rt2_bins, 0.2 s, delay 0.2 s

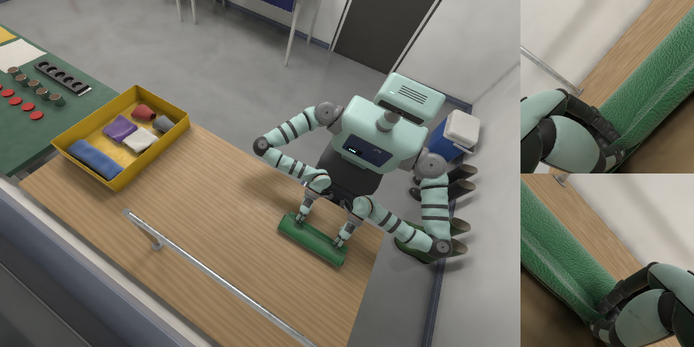R 466 -92 827, 30 0 -96, 96 -1 30, 1, tips 13 36 103, 17 49 105, 3 49 104. L 468 88 828, 30 0 -96, -96 1 -30, 1, tips 14 -36 102, 18 -49 105, 4 -49 104. Base. Camera 940 -118 1832, -48 -21 -85, -53 84 10

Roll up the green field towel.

0 128 128 128 128 128 128 255 128 128 128 128 128 128 128 128 128 128 128 128 128 128 128 255 128 128 128 128 128 128 128 128 128 128 128 128
